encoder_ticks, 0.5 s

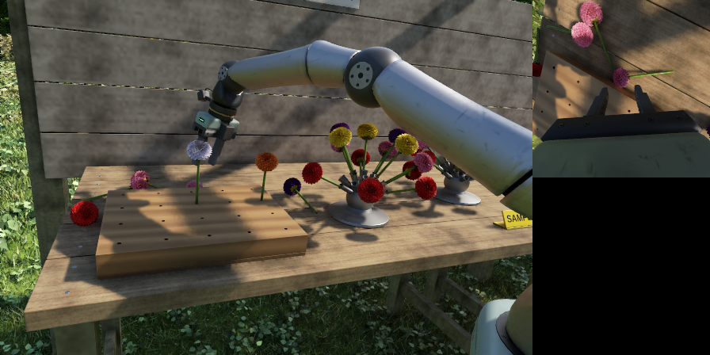R joints 14 60 4 41 8 67 -9, 789 -129 104, 26 13 -96, -9 -98 -16, 47. Torso joints 422. Base. Camera 205 537 349, 49 -82 -30, -84 -53 8
2210,2726,2090,2511,2143,2805,1950,47,422,0,0,2048

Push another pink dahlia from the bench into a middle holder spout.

2211,2750,2097,2499,2145,2791,1931,43,422,0,0,2048
